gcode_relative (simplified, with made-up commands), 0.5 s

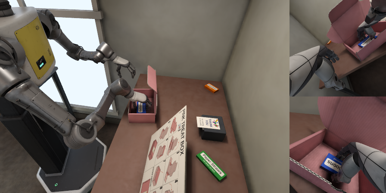R 585 12 804, 3 12 -99, 100 -6 2, 53, tips 13 16 134, 25 85 135, 7 86 135, -11 86 131. L 497 235 898, 14 -3 -99, -96 23 -14, 77, tips 11 -4 134, 25 -98 136, 7 -98 135, -11 -98 132. Base. Camera 553 -761 1551, 5 76 -65, 100 -8 -1

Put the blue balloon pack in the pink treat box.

T1 G91 G1 X0.0 Y0.3 Z-1.9 A0.0 B0.0 C0.0 S57.2
T1 M100 (thumb) 1.4 -13.0 1.1
T1 M100 (index) 0.3 7.1 0.6
T1 M100 (middle) 0.0 5.6 0.6
T1 M100 (ring) 0.0 4.2 0.2
